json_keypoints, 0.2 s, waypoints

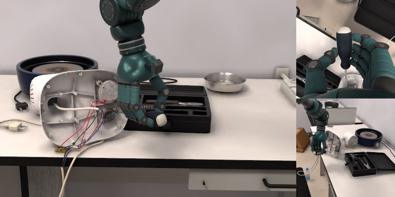R 411 391 130, -10 -25 -96, -51 85 -17, 24, tips 0 -23 145, 35 19 146, 12 19 146, -12 18 146, -35 16 146. Camera -571 403 510, 94 -1 -33, 0 -100 2
{"arm": {"points": [423.3, 421.9, 245.2, 422.1, 372.8, 133.6, 399.9, 409.9, 126.1], "thumb": [0.0, -23.5, 144.6], "index": [34.5, 18.6, 146.3], "middle": [11.5, 19.4, 145.6], "ring": [-11.5, 17.7, 146.3], "little": [-34.5, 15.8, 146.4]}}

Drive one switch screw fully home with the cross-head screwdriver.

{"arm": {"points": [432.2, 409.1, 247.8, 420.1, 378.2, 131.5, 405.8, 403.6, 129.9], "thumb": [0.0, 4.0, 133.3], "index": [34.5, 6.2, 141.8], "middle": [11.5, 5.1, 140.3], "ring": [-11.5, 6.7, 142.4], "little": [-34.5, 5.9, 142.8]}}
